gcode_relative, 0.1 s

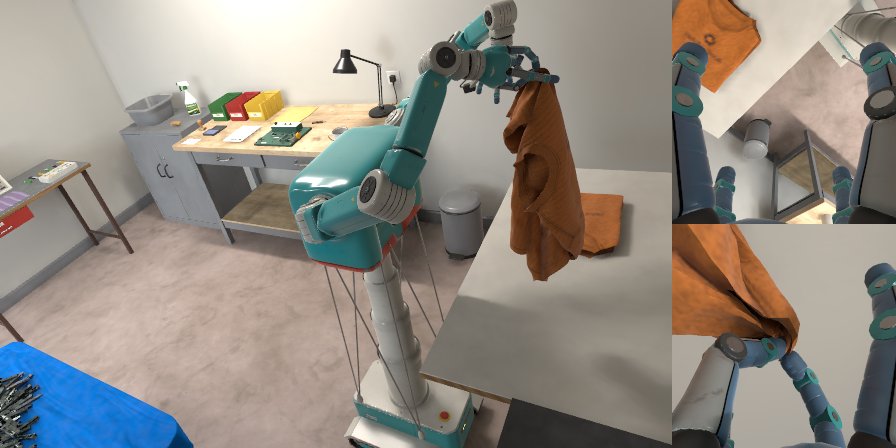R 526 -22 1617, 72 61 -34, 26 21 94, 0, tips 0 -7 120, 75 0 122, 0 6 119, -75 0 122. L 360 330 1432, 0 -1 -100, 0 -100 1, 126, tips 0 73 123, 73 0 123, 0 -73 123, -73 0 123. Base. Camera 759 -1075 2000, -54 65 -54, 84 50 -23

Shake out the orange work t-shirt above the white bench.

G4 P0
